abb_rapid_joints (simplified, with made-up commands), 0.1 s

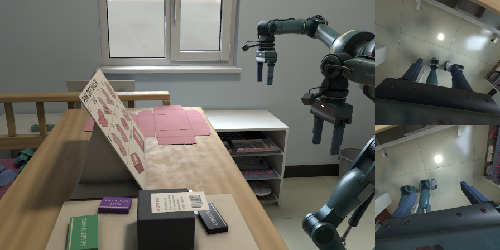R joints 30 108 -24 121 112 -86 28, 307 -408 187, 1 9 -100, -9 -99 -9, 110. L joints 91 47 -87 117 92 -93 71, 396 165 126, 0 0 -100, 0 -100 0, 70. Torso joints 336. Base. Camera 961 932 458, -23 -92 -31, -97 23 2
T_ROB_R: MoveAbsJ [30.3,107.9,-23.7,121.3,111.8,-86.1,27.9], v10, fine, tool0;
T_ROB_R: g_MoveTo 110.0;
T_ROB_L: MoveAbsJ [91.4,46.9,-87.4,117.3,92.3,-92.6,70.6], v10, fine, tool0;
T_ROB_L: g_MoveTo 70.2;
Set_torso [336.3];
Set_base [0.0,0.0,0.0];

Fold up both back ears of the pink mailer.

T_ROB_R: MoveAbsJ [37.6,101.2,-31.3,121.0,109.2,-87.4,32.1], v400, fine, tool0;
